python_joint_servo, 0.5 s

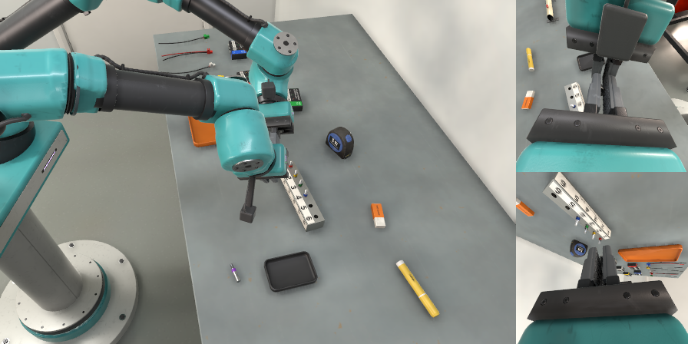R joints -19 50 72 2 43 -78, 766 -10 144, 23 43 -87, -97 0 -26, 8. L joints -7 52 64 52 61 -118, 761 21 165, 11 -91 -41, -97 0 -25, 8. Camera 779 -514 759, -5 63 -77, 99 12 4
right.servo_j([-0.330, 0.867, 1.258, 0.040, 0.759, -1.367])
right.gripper.move(0.008)
left.servo_j([-0.128, 0.907, 1.114, 0.908, 1.070, -2.062])
left.gripper.move(0.008)

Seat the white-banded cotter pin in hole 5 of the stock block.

right.servo_j([-0.329, 0.869, 1.253, 0.040, 0.762, -1.368])
right.gripper.move(0.020)
left.servo_j([-0.128, 0.907, 1.115, 0.908, 1.071, -2.062])
left.gripper.move(0.000)
